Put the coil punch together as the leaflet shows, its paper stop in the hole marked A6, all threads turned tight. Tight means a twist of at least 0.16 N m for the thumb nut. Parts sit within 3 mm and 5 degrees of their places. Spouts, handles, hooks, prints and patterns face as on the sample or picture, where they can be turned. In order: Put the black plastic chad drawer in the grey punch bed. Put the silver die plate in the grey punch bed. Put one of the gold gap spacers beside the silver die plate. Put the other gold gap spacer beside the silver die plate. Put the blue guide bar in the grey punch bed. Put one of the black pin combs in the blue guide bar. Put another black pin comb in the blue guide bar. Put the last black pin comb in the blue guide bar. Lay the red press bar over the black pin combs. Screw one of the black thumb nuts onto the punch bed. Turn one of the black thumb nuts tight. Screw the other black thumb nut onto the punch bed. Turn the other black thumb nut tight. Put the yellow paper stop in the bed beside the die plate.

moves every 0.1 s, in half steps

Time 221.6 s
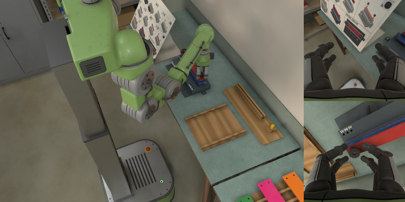C552 R538766496500600500503500600033t519476647i518525647m482525647r482476647e493724437 L464767539525562575595500468101t518559646i518442647m482442646r482559647e378724521

R500498498500390498500
R498498498500390500500
R498498498500390500500
R499498496500390500500
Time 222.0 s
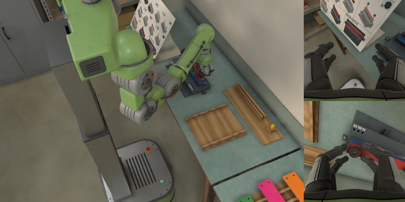C552 R538766496500600500424500565033t519476647i518525647m482525647r482476647e493719436 L464767539525562575595500468101t518559646i518442647m482442646r482559647e377724521

R498500498500388500500
R500498498500388500500
R500500498500390500500
R498498498500390500500e497476495 Le500502500
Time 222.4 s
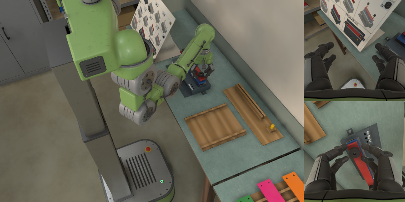C552 R538766496500600499400500491033t519476647i518525647m482525647r482476647e492716436 L464767539525562575595500468101t518559646i518442647m482442646r482559647e378724521

R498498498502390500500
R500498498502390500500
R501500496500390498500
R498498498500390498500
